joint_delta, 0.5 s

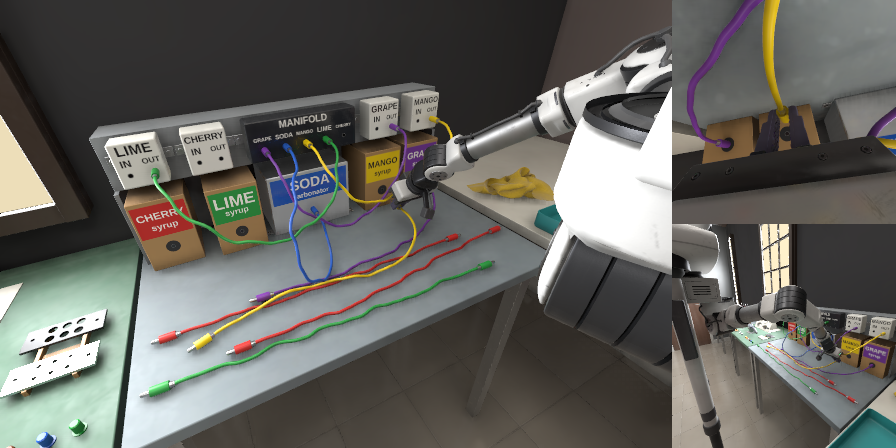R joints 70 107 -122 104 59 -26 60, 819 -223 62, 64 -2 -77, 2 100 -1, 14. Torso joints 645. Base. Camera 184 253 499, 77 -34 -54, -43 -90 -5

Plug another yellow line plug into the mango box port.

R447468501404581503415486 B500500500
